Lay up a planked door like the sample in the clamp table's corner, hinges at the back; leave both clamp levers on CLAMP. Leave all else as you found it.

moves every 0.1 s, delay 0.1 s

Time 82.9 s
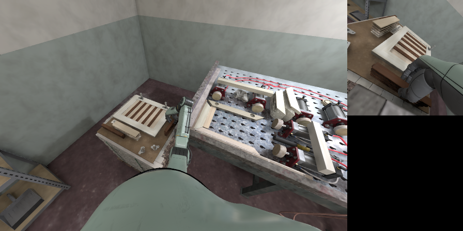C550 R496688393509599495415511551022t520534649i531574650m509575650r487548580e505644302 E485550

Rt502520495i499494498m499494497
Rt501517495i499493498r500500496
Rt501516495i499491498m500492497r500500496
hold
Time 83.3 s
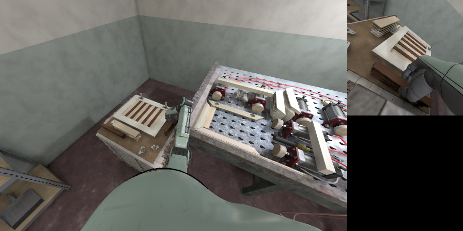C550 R496688393509599494415511551019t520538648i530575650m508575650r487548576e505644302 E485550

Rr500500497
R500498500i499491497r500501497
R500492500
R500484500t501516495r500501497
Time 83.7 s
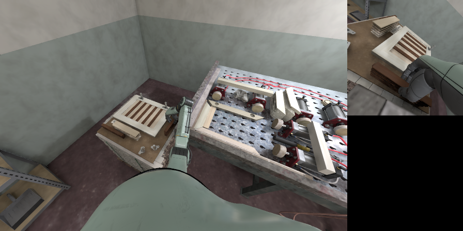C550 R496687393509599494415511551018t520537648i531574650m508575650r487549571e505644302 E485550

R500475500
R500468500r500501498
R500466500
R500467500r500502499
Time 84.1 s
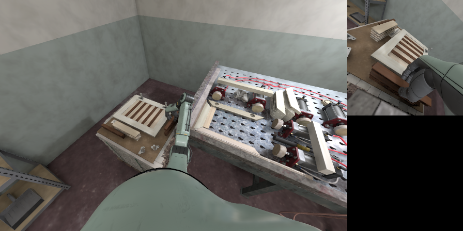C550 R496675393509599495415510551018t520537648i531574650m508575650r487550569e506641305 E485550

R502467501500502500500
R505468500500505500500
R513474500499512500500
R521481500499521500500
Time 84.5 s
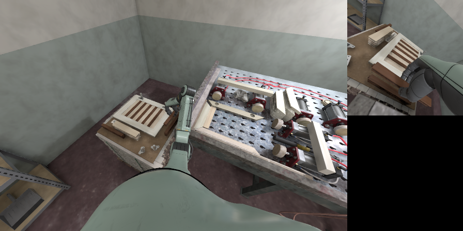C550 R498661393509599495418510556018t520537648i531574650m508575650r487552568e507639308 E485550

R526490499500526500500
R528496499500527500500
R529499500500527500500
R529500500500528499500
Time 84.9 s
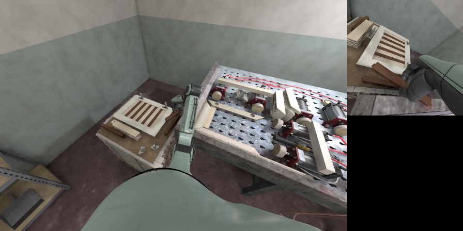C550 R510657393505599491446510583018t520537648i531574650m508575650r487552568e510642304 E485550

R528500499500528499500
R528500499500527499500
R529499499500527499500
R529499499500528500500
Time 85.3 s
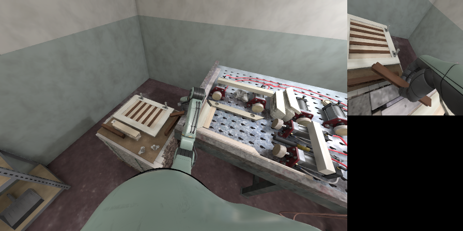C550 R523657392501599489486511598018t520537648i531574650m508575650r487552568e511644300 E485550

R528500499500528499500
R528500499500528499500
R528500499500528499500
R528500499500527499500
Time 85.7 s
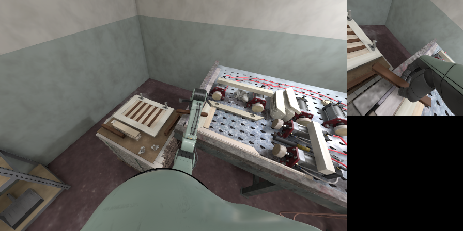C550 R535657392496599490529511595018t520537648i531574650m508575650r487552568e512645299 E485550

R528500499500527499500
R529500499500528499500
R528500499500528499500
R528500499499527499500t503517495m499492497r500500499
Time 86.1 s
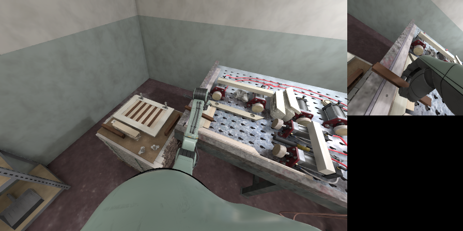C550 R548657391493599493566510574018t520537648i531574650m508575650r487552568e513643301 E485550

R528500499499527500500
R528500499500528500500
R528500499500528499500
R528501499500528499500
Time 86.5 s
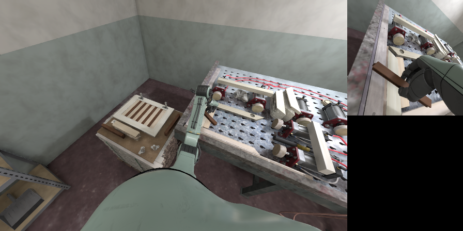C550 R559657391490599496589511545018t520537648i531574650m508575649r487552567e516639305 E485550

R528505499500527499500
R528509499499527499500
R527511499499528500500
R527511499500528500500
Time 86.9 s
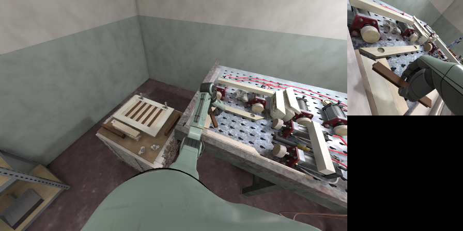C550 R573660391489599500599511498018t520537648i531574650m508575649r487552567e521630313 E485550

R527511498500527499500
R525511498500524499500
R518509499500518499500
R511506500500511500500
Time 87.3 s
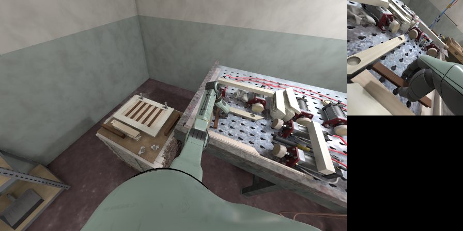C550 R584665390490599504592510463018t520537648i531574650m508575649r487552567e526623318 E485550

R504503500501505500500
R501500500
R500499500500500499500t501517495
hold
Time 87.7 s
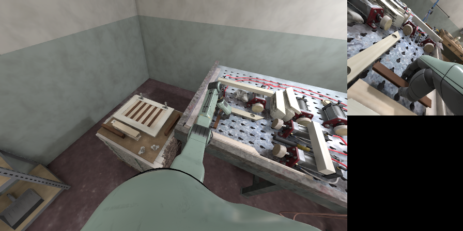C550 R587667390491599505588511454018t520537648i531574650m508575649r487552567e528619320 E485550

hold
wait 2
R499500500
hold
hold
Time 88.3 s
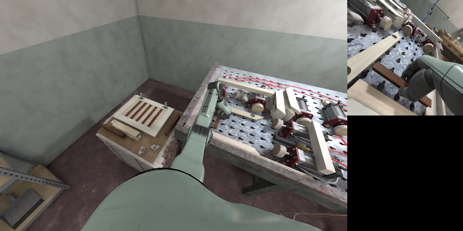C550 R587667390491600505588510454018t520537648i531574650m508575649r487552567e528619320 E485550

hold
R500505500
R500511500
R500516499
R500518499
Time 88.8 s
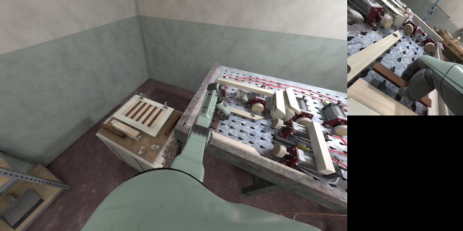C550 R587671390491599505588510454018t520537648i531574650m508575649r487552567e528620319 E485550

R500514500
R500509500t501513496i499494498m500494498
R500504500501500501500t500504499i500498499m500498499
R500500499501500503500t500499500i500501500m500501500
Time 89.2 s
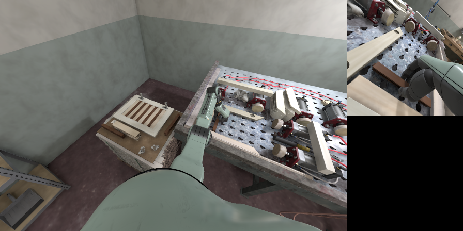C550 R587676390490599505588511454019t520536648i531575650m508575650r487552567e528620319 E485550

R500498500501500503500
R499498501502500504500i500501500m500501500
R498498501505500509500t500499500i500501500m500501500
R497496501507500513500t500497500i500503500m500503500
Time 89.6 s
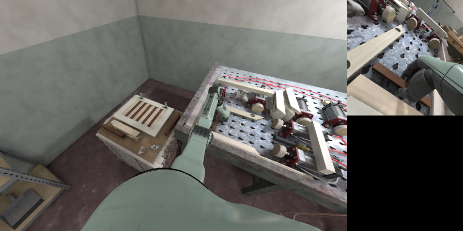C550 R586675390482598509587520454023t520535648i531577650m508577650r487552567e530620318 E485550

R492496503506500512500t500493500i500507500m500507500r500499504
R487497507504500508500t500490500i500510500m500510500r500497507
R483499509t500489500i500511500m500511500r500497508
R482500509501500501500t500493500r500498507
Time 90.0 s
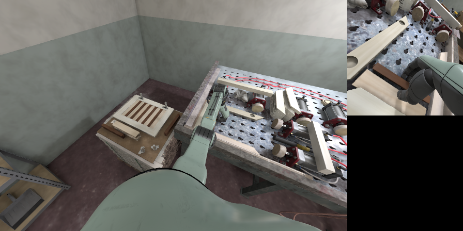C550 R580674393470594516583534456044t520525649i531587650m508588650r487549574e531620318 E485550

R486500507r500500505
R491499504r500500503
R496499502r500500502
hold
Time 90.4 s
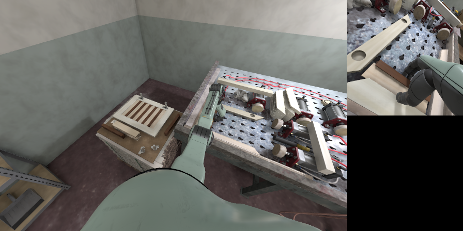C550 R576674396470594516583534456052t520521649i531592650m508592650r487548579e529620319 E485550

Rm500498500
Ri500498500
R499500500m500497500
R502495499i499497500
R503487498m500497499
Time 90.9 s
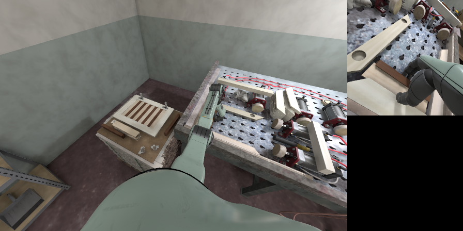C550 R576673395470594516583534456051t520521649i531591650m508591650r487548579e530620318 E485550

R496474501500497500500
R485465506499493499500t500498500i500502500m500502500
R466471513499486498500t500495500i501506500m500506500
R450483519499479497500t500493500i501508500m500508500
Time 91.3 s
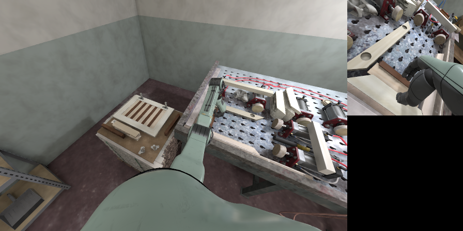C550 R569660398470595512588533466054t520519649i530592650m508592650r487548579e526619321 E485550

R442489522499477497500m500506500
R441490522499477497500i500503500
R441492520499477497500
R441495518500478498500
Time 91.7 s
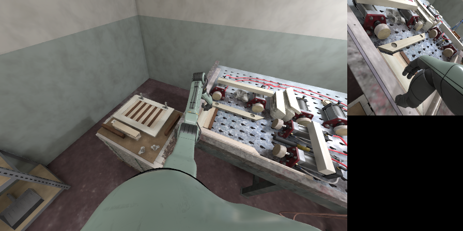C550 R543656407473596500596527499065t520514649i531598650m508598650r487548579e512621324 E485550

R440499515500479498500
R439501512501480497500
R438502508501481497500
R438502505501482498500
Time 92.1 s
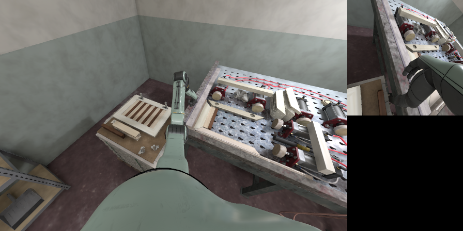C550 R516656413479597493593522529065t520514649i531598650m508598650r487548579e498624323 E485550

R438504502501483498500
R438506499502484498500
R438507496502485498500
R439507493502486498500
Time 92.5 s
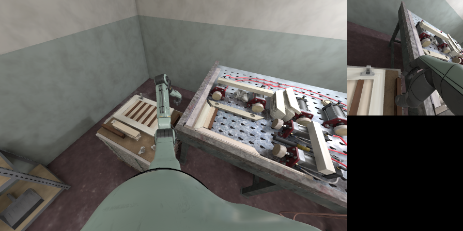C550 R492658413484598491585518550065t520514649i531598650m508598650r487548579e488627320 E485550

R440507490502487498500
R440507486502487498500
R440507484502488498500
R440507483502488498500
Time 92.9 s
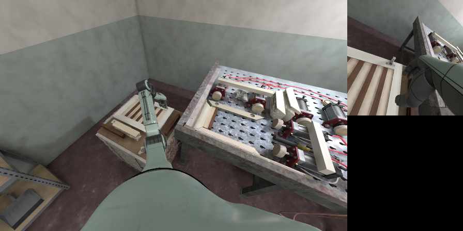C550 R462662407491599491572513568065t520514649i531598650m508598650r487548579e472633312 E485550

R441507482502488498500
R442508480503489498500
R444508475503490499500
R447507470503492499500
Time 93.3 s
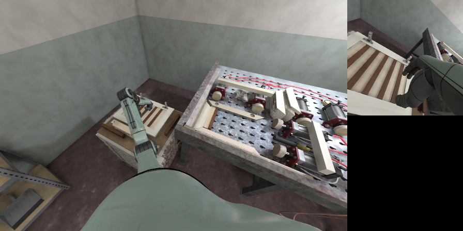C550 R436665398496600494560507580065t520514649i531598650m508598650r487548579e462637304 E485550

R449507466503493498500
R450507464502493498500
R454507466502494499500
R459506471502495499500
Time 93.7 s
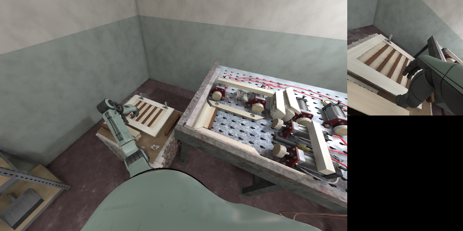C550 R414668383500600498551502586065t520514649i531598650m508598650r487548579e453640293 E485550

R470505479501496500500
R483503487501497500500
R493501494
hold
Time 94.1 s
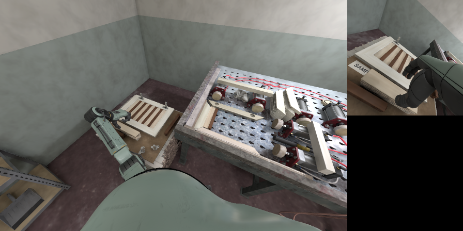C550 R405670377501600500547499588065t520514649i531598650m508598650r487548579e450641289 E485550

hold
hold
hold
R500505500
R500512500
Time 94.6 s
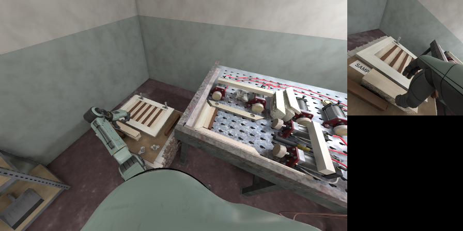C550 R405670377500600500547500588065t520514649i531598650m508598650r487548579e450641289 E485550

R499520499
R499524499
R499524499
R500521499t500503500i500498500m500498500
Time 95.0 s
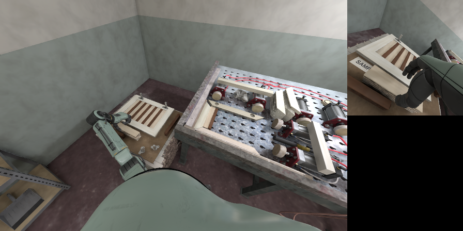C550 R405678377500600500547500588065t520514649i531598650m508598650r487548579e451643287 E485550

R500517499t500506500i500495500m500495500
R500512500i500495500
R500506500t500505500i500495500m500495500
Rt500502500i500499500m500499500
